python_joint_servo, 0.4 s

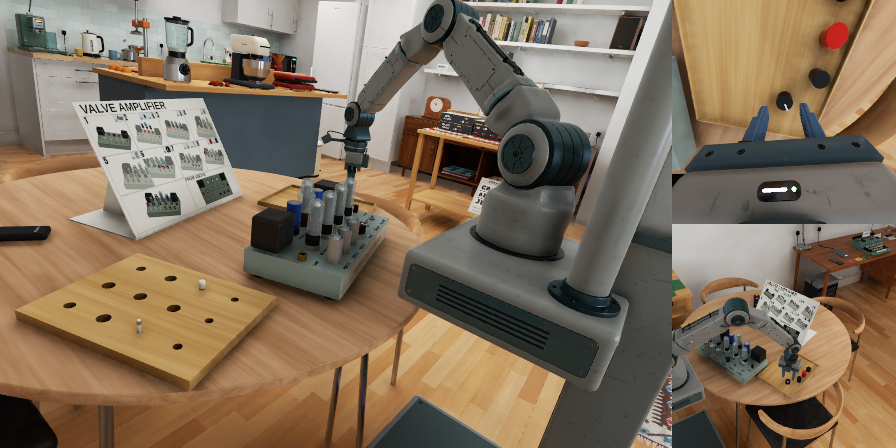R joints 27 51 8 87 -10 43 -51, 599 -209 789, -1 0 -100, 60 -80 -1, 44. Torso joints 484. Base. Camera -99 772 1128, 56 -75 -35, -77 -63 13
arm.servo_j([0.468, 0.888, 0.147, 1.526, -0.166, 0.748, -0.898])
arm.gripper.move(0.044)
torso.move(0.484)
base.move(0.000, 0.000, 0.000)

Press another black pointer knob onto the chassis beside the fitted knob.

arm.servo_j([0.464, 0.906, 0.142, 1.528, -0.170, 0.722, -0.894])
